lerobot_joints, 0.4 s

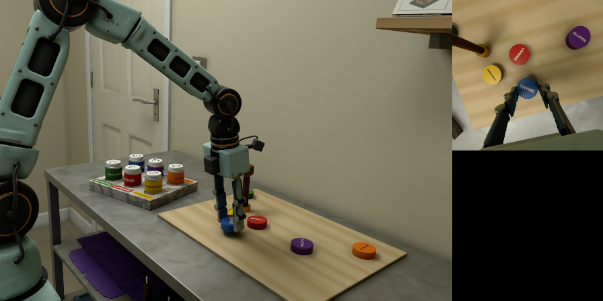R joints -15 18 -25 109 12 47 -15, 508 -49 52, 14 -1 -99, -2 -100 0, 49. Torso joints 236. Base. Camera -78 -723 450, 62 74 -25, 77 -63 5
{"j1.pos": -15.3, "j2.pos": 18.0, "j3.pos": -25.4, "j4.pos": 109.1, "j5.pos": 11.7, "j6.pos": 46.8, "j7.pos": -14.8, "grip.pos": 35, "t1.pos": 236.1, "forward.pos": 0.0, "left.pos": 0.0, "turn_left.pos": 0.0}

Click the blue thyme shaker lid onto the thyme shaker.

{"j1.pos": -20.1, "j2.pos": 14.6, "j3.pos": -24.4, "j4.pos": 106.4, "j5.pos": 8.1, "j6.pos": 52.2, "j7.pos": -8.5, "grip.pos": 25, "t1.pos": 236.1, "forward.pos": -0.1, "left.pos": 0.0, "turn_left.pos": 0.0}
